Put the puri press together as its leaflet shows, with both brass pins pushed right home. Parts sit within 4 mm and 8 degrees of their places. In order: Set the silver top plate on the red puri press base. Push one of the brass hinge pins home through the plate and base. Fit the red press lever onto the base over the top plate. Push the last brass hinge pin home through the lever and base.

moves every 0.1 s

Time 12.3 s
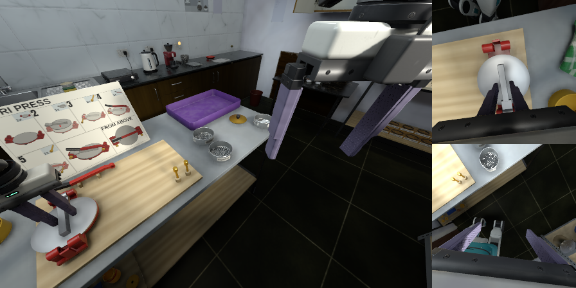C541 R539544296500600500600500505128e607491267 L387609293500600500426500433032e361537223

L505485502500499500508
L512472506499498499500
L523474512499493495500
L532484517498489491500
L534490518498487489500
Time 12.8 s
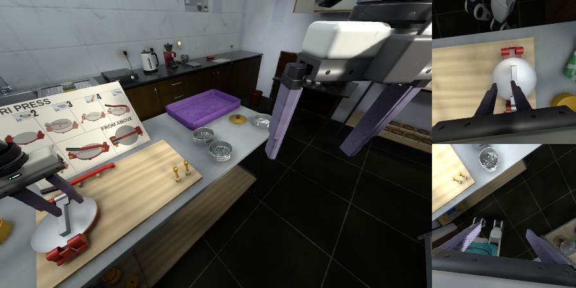C541 R539544296500600500600500505128e607491267 L397600298507600499433504426040e362537230

L532492517498485489500
L530493516498485488500e503496514
L529494516498485488500
L529495516499485488500
L529495516499486489500
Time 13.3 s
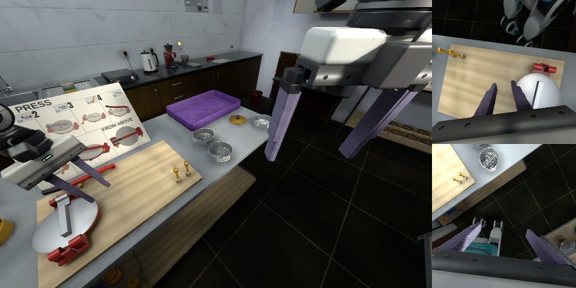C541 R539545296500600500600500506128e607491267 L413597307529596501459513410040e363537238

L530495516498486489500
L530495516498485488500
L529495516499485488500
Re500501500 L529495516499486488500e502499505
L530495516498486488500
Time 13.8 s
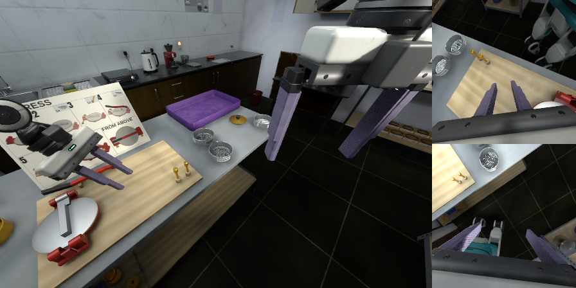C541 R539545296500600500600500505128e607491267 L430594316548587508489516402040e364537243

L530495516498485489500
L529497515499485489500
L529497516499486488500
L529496516498486488500
L530496516498485488500
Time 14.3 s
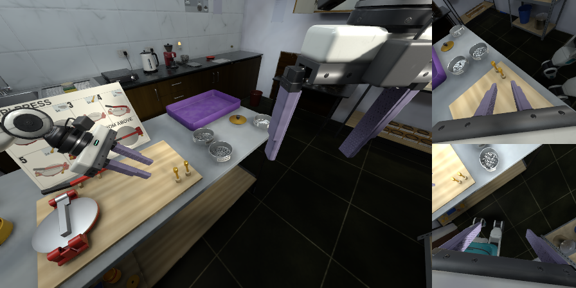C541 R539545296500600500600500505128e607491267 L446592325562576521519511402040e366539247

L530497516499485488500
L530498516499486489500e503501509
L532499518499486490500
L534499520499487490500
L529504515499492493500
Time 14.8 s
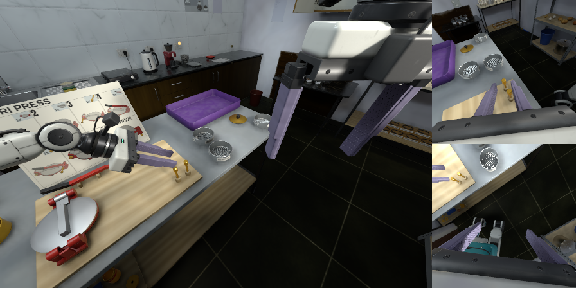C541 R539544296500600500600500505128e607491267 L463590335568563536546502411040e368540254

L519509510500497497500
L510507506500499499500
L504503502
hold
hold
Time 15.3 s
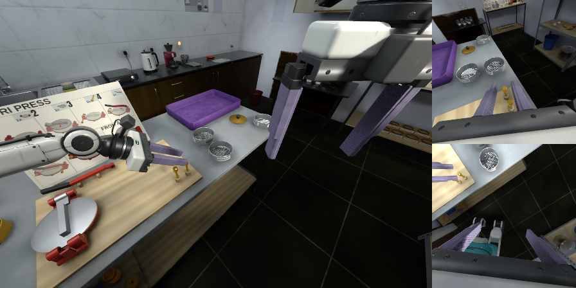C541 R539544296500600500600500505128e607491267 L469593338569562538548500413040e371541259

hold
L504507503
L508514505
L508515505500499500500
L506512503
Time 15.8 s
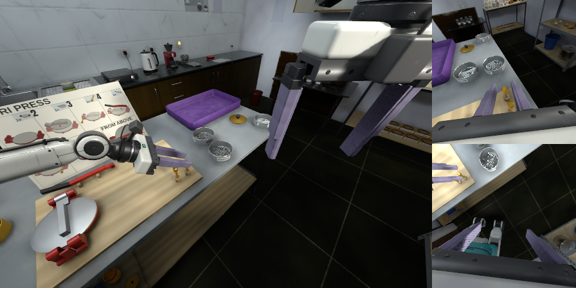C541 R539544296500600500600500505128e607491267 L472598340569562539549500413040e373543261

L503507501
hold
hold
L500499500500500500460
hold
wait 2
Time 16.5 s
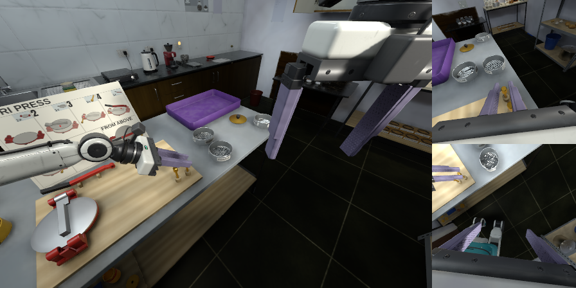C541 R539544296500600500600500505128e607491267 L472599340569562539549500413015e373544262

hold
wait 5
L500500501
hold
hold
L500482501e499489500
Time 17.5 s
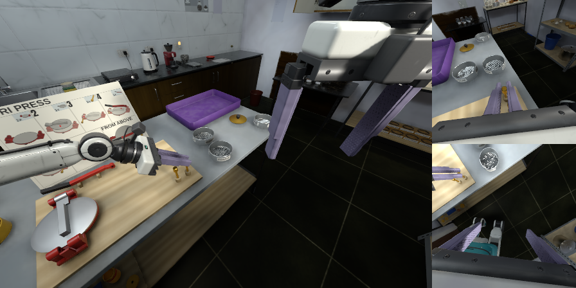C541 R539544296500600500600500505128e607491267 L472598340569562538549500413015e373544262

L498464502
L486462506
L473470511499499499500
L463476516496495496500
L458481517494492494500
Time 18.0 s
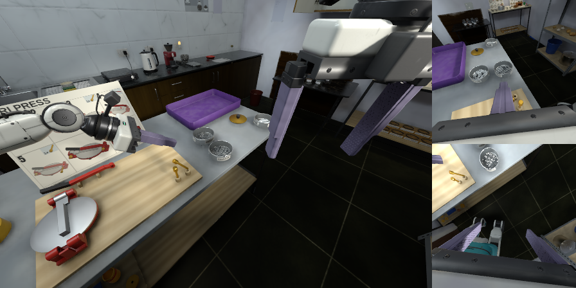C541 R539543296500600500600500505128e607491266 L460580346569561540554495416000e371538258

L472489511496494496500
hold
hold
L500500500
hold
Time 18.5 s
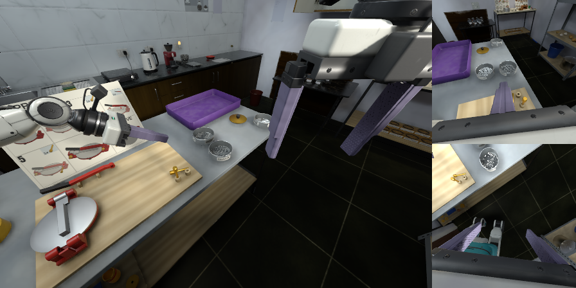C541 R539543296500600500600500505128e607491267 L455579347569560541556492418000e369538256

hold
hold
hold
L499510503498501505534
L498520505496502511500
L499523507495503514500
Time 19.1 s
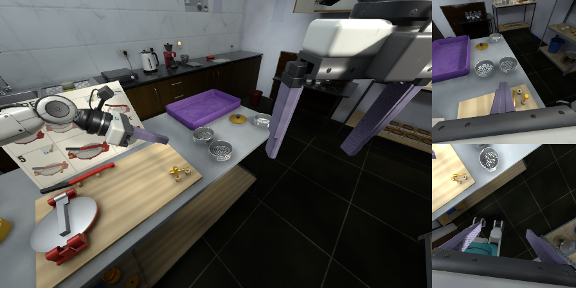C541 R539543296500600500600500505128e607491267 L454583348564566538556494417008e371538259

L498521508494503516500
L498520506494503517500
L498520503494503517500
L498520498493503517500
L498519494493504517500e520488521
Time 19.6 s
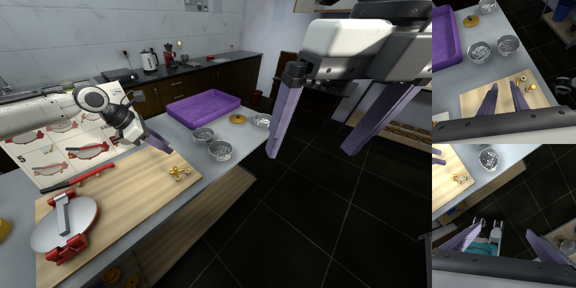C541 R539543296500600500600500505128e607491267 L453594350543587525551500414034e381533272

L499517490493504516500e519487518
L499515487493504516500
L499514485492504516500
L500514484492504516500
L500514483492504516500
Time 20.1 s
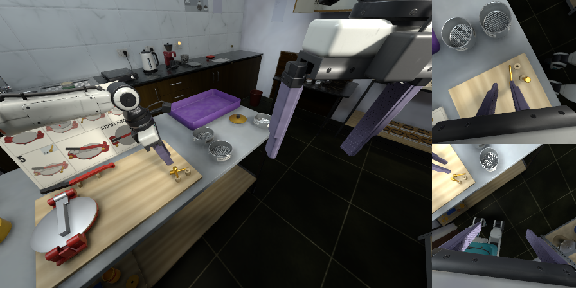C541 R539543296500600500600500505128e607491267 L453603343515598509544502410034e392528282

L500513484493504514500
L500515487495503509500
L499516492497502505500
L499511495
L501504498499500501500
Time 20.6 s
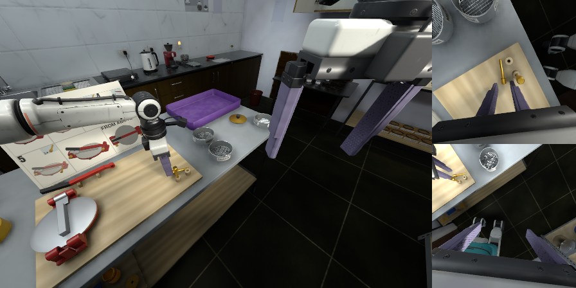C541 R539543296500600500600500505128e607491266 L452610337500600501539501408034e398529286

hold
hold
hold
L500507501
L500513501
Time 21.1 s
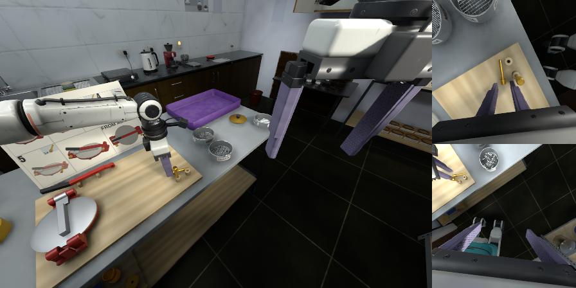C541 R539543296500600500600500505128e607491267 L453611338500600500539500408034e399529287

L500514501500499500500
L500510501e502500501
L501506500e501498500
Le500500500
hold
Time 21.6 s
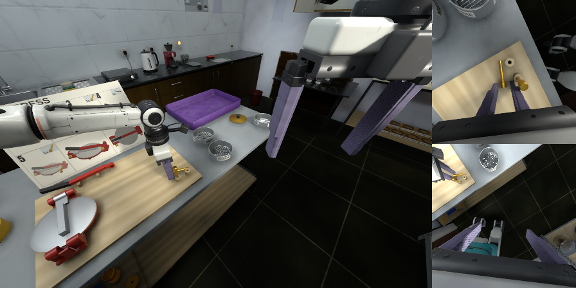C541 R539543296500600500600500506128e607491266 L453616338500600500540500408034e400531288

L499500501500500500466
hold
hold
hold
hold
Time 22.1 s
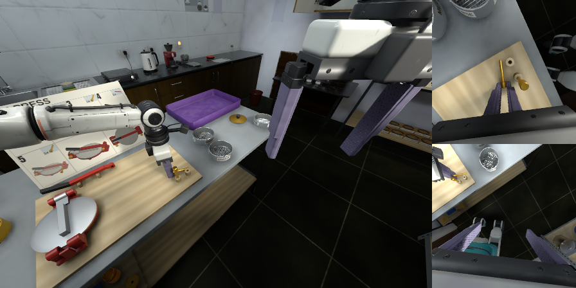C541 R539543296500600500600500505128e607491267 L453616338500600500540500408015e400531288

hold
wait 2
L496483498
L490467495500499499500
L479462489499498498500
L467467483498497498500
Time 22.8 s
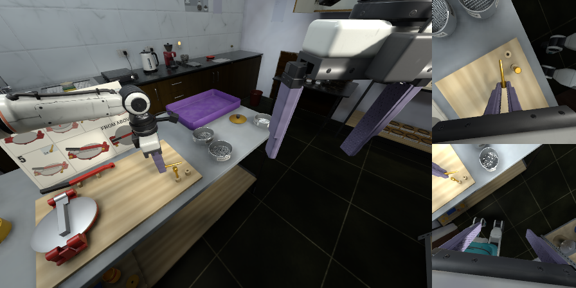C541 R539543296500600500600500505128e607491267 L446603334501600500542499409015e394527283

L460472480497496498500e467490471
L457477478497496498500e468491468
L455481478497496498500
L454485478497495497500
L454488477496495497500
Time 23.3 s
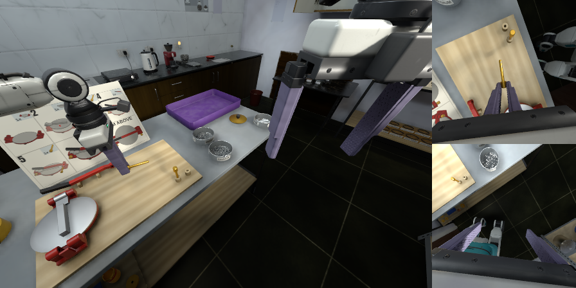C541 R539543296500600500600500505128e607491267 L422592322507600496549493413015e376524265

L453490476496495498500
L453492477497495498500
L453495477497496498500e483505465
L452498477497496498500e486505467
L452499477497495498500
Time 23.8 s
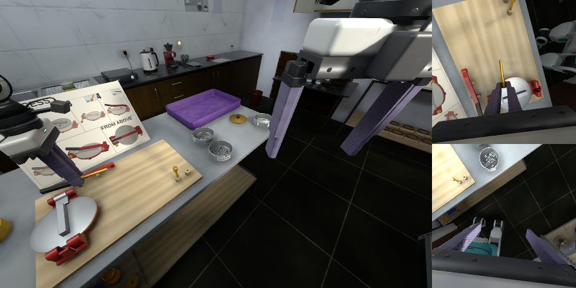C541 R539543296500600500600500505128e607491267 L398589311512599492555486418015e366527245

L452502477497495498500
L452505477497495498500
L453508477497496498500
L454510478497496497500
L454514478497495498500
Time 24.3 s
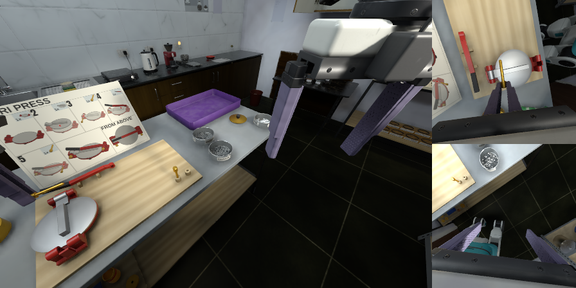C541 R539543296500600500600500505128e607491267 L370593297520597487562478425015e362533231

L455519479498495498500
L460525482498496499500
L467530486498497499500
L480529493
L493524499
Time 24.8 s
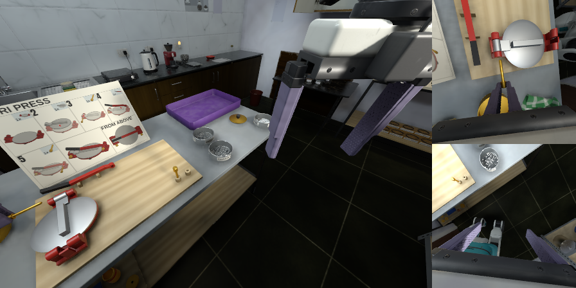C541 R539543296500600500600500505128e607491266 L353607289523596486565473429015e361536227

L500514501
L501506501
hold
hold
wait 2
L502498501
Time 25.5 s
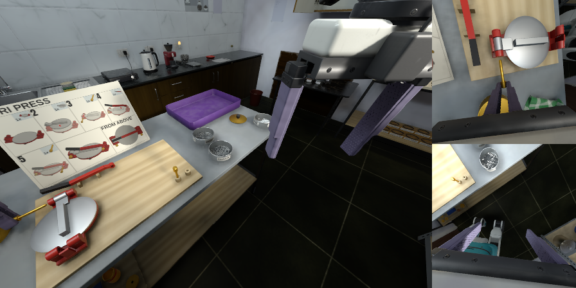C541 R539543296500600500600500505128e607491267 L353610289523596486566474429015e361537228

L504498503500499500500
L507498506
L508499508
L506500505
hold
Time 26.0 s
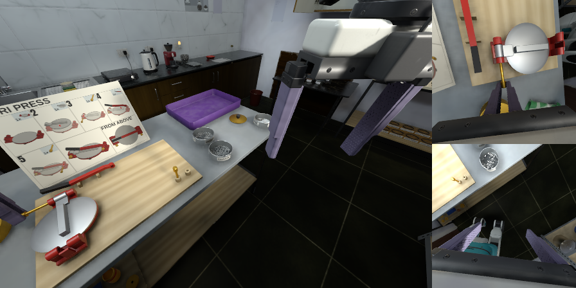C541 R539543296500600500600500505128e607491266 L357609292523596486566474430015e361536230

hold
hold
L508500508
L516500515
L519500518e503495515
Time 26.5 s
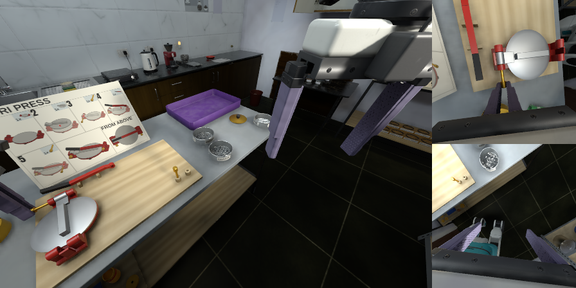C541 R539543296500600500600500505128e607491267 L361610296523596486566474430015e362536232

L518500516e504493514
L514500513e502496511
L509499509500500500511
hold
L502499502
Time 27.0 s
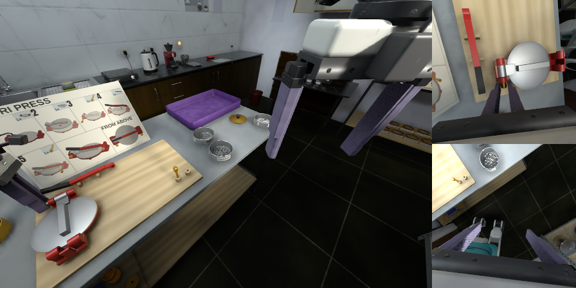C541 R539543296500600500600500505128e607491267 L366609301523596486566474429026e363534237

hold
hold
hold
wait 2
L495487501500497500508
L491476502499494500500
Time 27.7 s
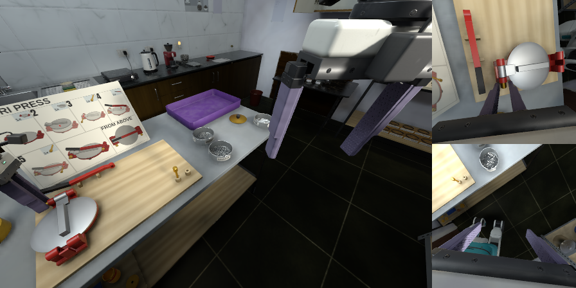C541 R539543296500600500600500505128e607491266 L366607301523596486567474431026e363534237

L494479504498489500500
L499488506497484500500
L501494507496482500500
L502496507496481500500
L502497506497481500500
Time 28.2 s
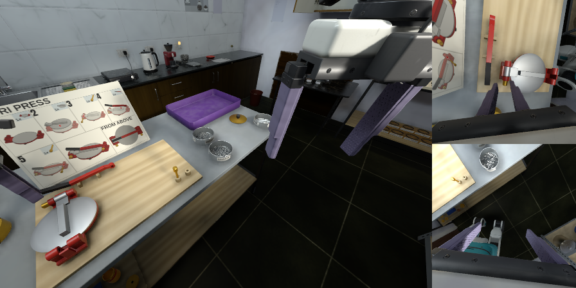C541 R539543296500600500600500505128e607491267 L364600304527596488584471455034e363533239

L502497506497482500500
L502497505497482500500
L503498506497481500500
L503498506496481500500
L502498507496482500500
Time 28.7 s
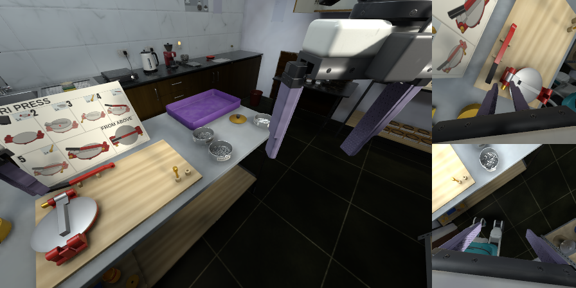C541 R539543296500600500600500505128e607491267 L366599307530595492594469489034e364533240

L502498507497482501500e501495500
L503498506497482501500
L503498506497482500500
L502499506497481500500
L502499506497481500500
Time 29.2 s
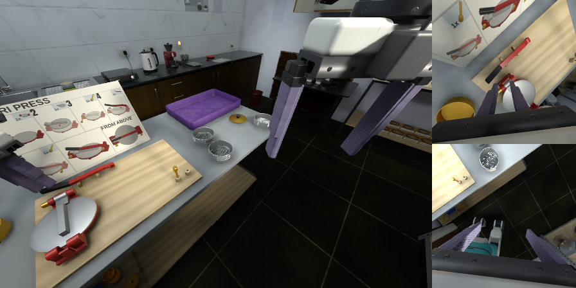C541 R539543296500600500600500505128e607491266 L367598311531595497592470524034e364531240

L503499506497482500500
L503500506497482500500
L503500507496481500500
L503499506496481500500
L503499507497482500500
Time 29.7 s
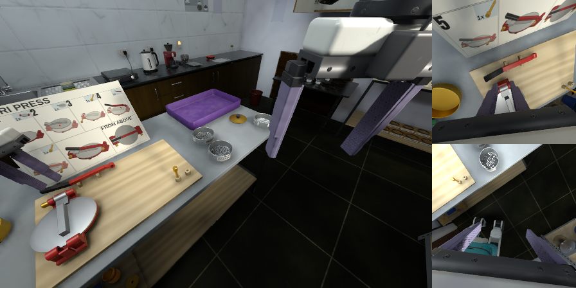C541 R539543296500600500600500505128e607490266 L369597314531595501578474557034e364531240

L503499507497482500500
L503500506497482500500
L503500506497481500500
L502500506497481500500
L502500506497482500500
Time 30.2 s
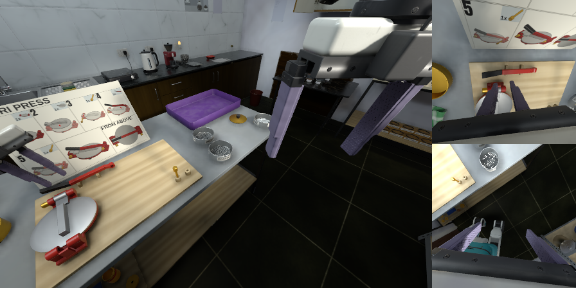C541 R539543296500600500600500505128e607491267 L370597318530595506556477580034e364532240

L503500507497482500500
L503500507497481500500e500497501
L503500506496481500500e501495501
L503501506496482500500
L503501506497482500500
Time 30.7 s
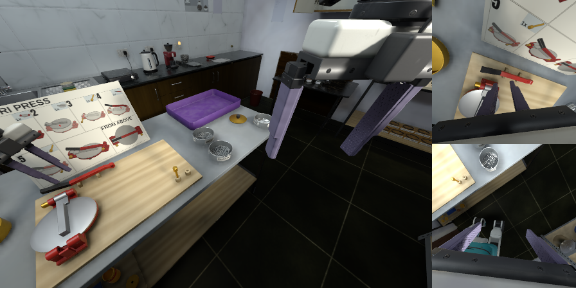C541 R539543296500600500600500505128e607491267 L371598321527596510524484596034e364530241

L503501506497481501500
L502501506497481501500
L503501506497482500500
L503502506497482500500
L503502506497481500500
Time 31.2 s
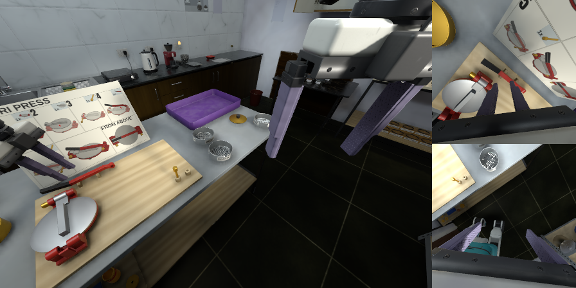C541 R539543296500600500600500505128e607491267 L373598325521597513486490599034e364530242

L503502506496481500500
L503502506496482500500
L502503506497482500500
L502503506497481500500
L503503506497481500500e503494506
